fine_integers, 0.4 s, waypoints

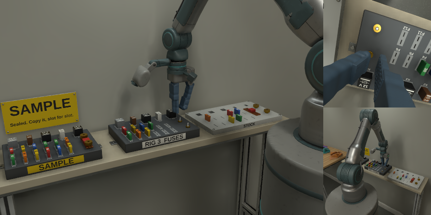R 583 17 70, 0 0 -100, 19 98 0, 13. Base. Camera -322 745 489, 76 -56 -34, -59 -80 -2
58263,1735,6965,2926,31258,20,1318,0,0,0

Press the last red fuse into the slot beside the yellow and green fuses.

55262,-14438,6898,2948,31279,-87,1318,-2,-3,-2
